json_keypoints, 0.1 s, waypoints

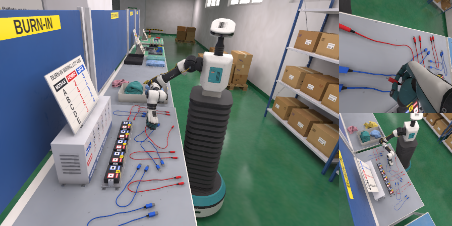R 343 -395 903, -3 -47 -88, 58 71 -40, 0, tips 19 37 105, 19 57 107, 7 45 62, -10 43 56, -22 42 51. Base. Camera 1501 -65 1619, -88 -15 -44, -20 98 8
{"arm": {"points": [346.8, -338.8, 1009.2, 337.3, -402.0, 907.1, 348.9, -387.8, 899.2], "thumb": [19.0, 37.0, 105.3], "index": [18.5, 57.3, 106.9], "middle": [6.5, 44.8, 62.4], "ring": [-10.2, 42.8, 56.1], "little": [-21.9, 41.6, 51.1]}, "base": [0.0, 0.0, 0.000]}

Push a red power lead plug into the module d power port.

{"arm": {"points": [386.7, -377.2, 1018.1, 388.6, -460.2, 930.8, 405.1, -450.4, 924.3], "thumb": [20.8, 52.5, 96.4], "index": [22.0, 42.5, 98.0], "middle": [6.5, 44.6, 63.0], "ring": [-10.6, 42.6, 55.7], "little": [-21.1, 40.7, 52.0]}, "base": [0.0, -0.2, 0.001]}
